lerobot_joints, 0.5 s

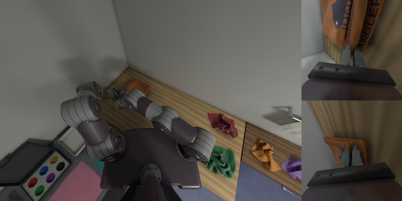R joints -56 80 -5 77 -64 48 51, 464 135 864, 57 -35 -74, -63 40 -67, 10. L joints 24 37 71 48 94 34 -52, 543 268 863, 57 -36 -74, -63 38 -68, 14. Torso joints 791. Base. Head 0 60. Camera 17 10 1652, 49 -1 -87, 0 -100 1
{"right_j1.pos": -55.7, "right_j2.pos": 79.6, "right_j3.pos": -5.0, "right_j4.pos": 76.5, "right_j5.pos": -63.9, "right_j6.pos": 48.3, "right_j7.pos": 50.9, "right_grip.pos": 11, "left_j1.pos": 23.6, "left_j2.pos": 36.6, "left_j3.pos": 70.9, "left_j4.pos": 47.6, "left_j5.pos": 94.0, "left_j6.pos": 33.9, "left_j7.pos": -51.7, "left_grip.pos": 14, "t1.pos": 790.9, "forward.pos": 0.0, "left.pos": 0.0, "turn_left.pos": 0.0, "pan.pos": 0.0, "tilt.pos": 60.1}

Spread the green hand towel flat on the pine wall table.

{"right_j1.pos": -56.6, "right_j2.pos": 76.5, "right_j3.pos": -4.9, "right_j4.pos": 79.0, "right_j5.pos": -62.8, "right_j6.pos": 49.0, "right_j7.pos": 50.4, "right_grip.pos": 31, "left_j1.pos": 24.5, "left_j2.pos": 31.9, "left_j3.pos": 71.6, "left_j4.pos": 51.3, "left_j5.pos": 92.3, "left_j6.pos": 34.1, "left_j7.pos": -50.8, "left_grip.pos": 31, "t1.pos": 790.9, "forward.pos": 0.0, "left.pos": 0.0, "turn_left.pos": 0.0, "pan.pos": 0.0, "tilt.pos": 60.1}
